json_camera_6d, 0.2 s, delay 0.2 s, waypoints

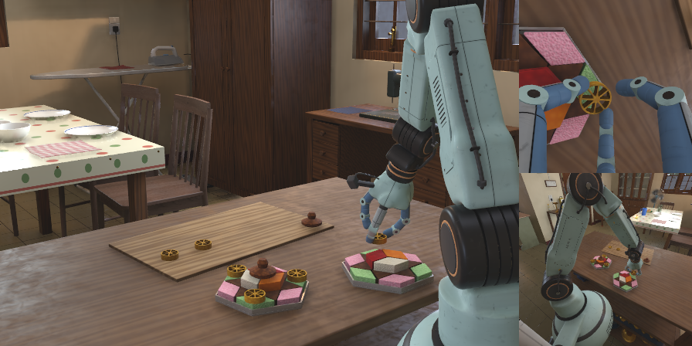R 251 125 1410, -24 80 55, 43 -42 80, 37, tips 0 -29 147, 19 11 145, -24 15 146. Base. Camera 551, -1 -97 -25
{"arm": {"position": [0.251, 0.125, 1.410], "rotation": [-0.872, -0.423, 0.247, 0.429, -0.418, 0.801], "gripper": 0.037, "thumb": [0.000, -0.029, 0.147], "index": [0.019, 0.011, 0.145], "middle": [-0.024, 0.015, 0.146]}, "base": [0.000, 0.000, 0.000]}

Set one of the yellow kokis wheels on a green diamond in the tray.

{"arm": {"position": [0.251, 0.135, 1.413], "rotation": [-0.872, -0.422, 0.248, 0.429, -0.417, 0.801], "gripper": 0.022, "thumb": [0.000, -0.026, 0.146], "index": [0.019, 0.011, 0.145], "middle": [-0.021, 0.009, 0.144]}, "base": [0.000, 0.000, 0.001]}
